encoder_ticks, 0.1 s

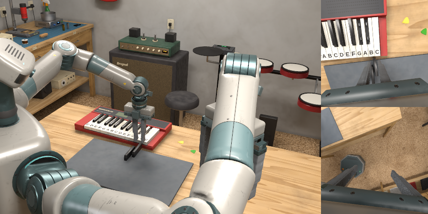R joints 165 72 -128 110 -58 115 -142, 387 -480 1272, 0 0 -100, 0 -100 0, 128. L joints 106 34 -123 89 -75 66 78, 667 245 925, 0 0 -100, 50 -87 0, 24. Torso joints 710. Base. Camera -162 -900 1776, 57 69 -44, 78 -63 2
3924,2865,593,3295,1384,3361,428,128,3257,2437,643,3064,1192,2804,2935,24,710,0,0,2048

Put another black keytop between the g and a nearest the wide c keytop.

3924,2865,593,3295,1384,3361,428,128,3254,2436,643,3065,1190,2801,2938,24,710,0,0,2048
